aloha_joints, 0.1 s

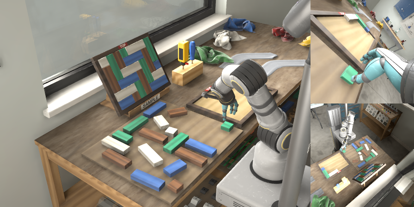R joints -69 29 -91 136 -12 31 80, 338 -181 71, 1 0 -100, 1 -100 0, 52, tips 13 7 105, 17 71 105, 3 72 105. Torso joints 481. Base. Camera -294 1040 959, 55 -65 -52, -78 -63 -3
[-1.211, 0.500, -1.596, 2.381, -0.207, 0.540, 1.398, 0.64, 0.013, 0.007, 0.105, 0.017, 0.071, 0.105, 0.003, 0.072, 0.105, 0.481, 0.000, 0.000, 0.000]

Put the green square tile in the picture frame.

[-1.230, 0.513, -1.564, 2.431, -0.198, 0.490, 1.417, 0.65, 0.013, 0.007, 0.105, 0.017, 0.071, 0.105, 0.003, 0.072, 0.105, 0.481, 0.000, 0.000, 0.000]
